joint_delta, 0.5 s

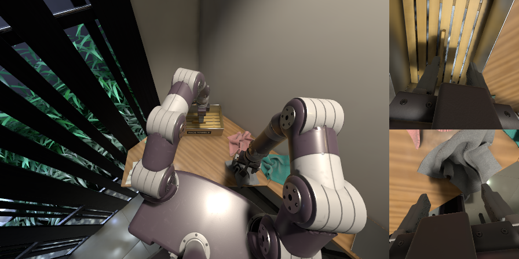R joints -18 28 33 114 0 5 18, 335 -99 925, 0 0 -100, 1 -100 0, 94. L joints 5 52 19 72 0 37 -70, 540 229 928, 1 0 -100, -91 -42 0, 50. Torso joints 806. Base. Head 25 57. Camera 7 30 1668, 49 23 -84, 42 -91 0

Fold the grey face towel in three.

R503488576511489420398478 L445424534636502406380503 T499 B500500500
